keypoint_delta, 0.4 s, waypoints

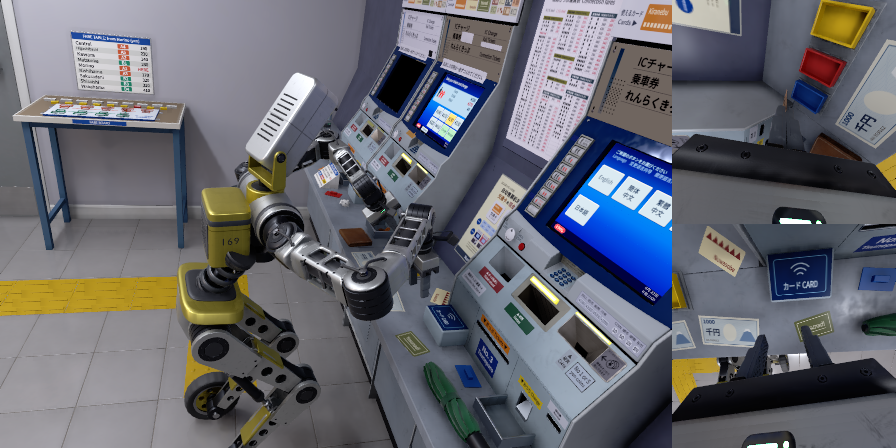R 288 646 988, 19 98 8, 36 0 -93, 47. L 267 654 1348, 60 74 32, -73 66 -16, 0. Base. Camera 778, 5 44 89, 99 -11 0

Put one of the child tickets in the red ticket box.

R500500500 L537533466486512493495508495 B500500500
